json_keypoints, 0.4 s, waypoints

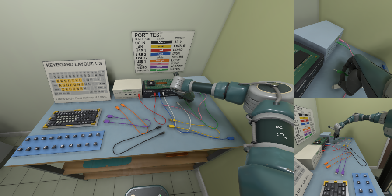R 614 -312 49, 25 0 -97, -2 -100 -1, 0, tips 18 36 106, 19 54 108, 7 45 62, -10 42 56, -22 42 51. Base. Head -4 45. Camera 134 -10 564, 70 -5 -71, -7 -100 0
{"arm": {"points": [584.0, -312.1, 165.4, 614.6, -301.7, 49.4, 614.2, -321.7, 49.3], "thumb": [17.6, 35.9, 105.8], "index": [18.7, 54.4, 108.2], "middle": [6.7, 44.6, 62.5], "ring": [-9.9, 42.2, 56.1], "little": [-21.8, 41.6, 50.8]}, "base": [0.0, 0.0, 0.000], "head": [-0.070, 0.786]}

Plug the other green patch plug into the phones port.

{"arm": {"points": [625.2, -310.5, 159.0, 651.7, -301.8, 41.9, 650.6, -322.4, 41.9], "thumb": [18.6, 43.9, 101.9], "index": [20.4, 46.5, 102.8], "middle": [6.7, 44.6, 62.4], "ring": [-10.1, 42.4, 56.1], "little": [-21.1, 40.8, 51.2]}, "base": [0.0, -0.1, 0.000]}
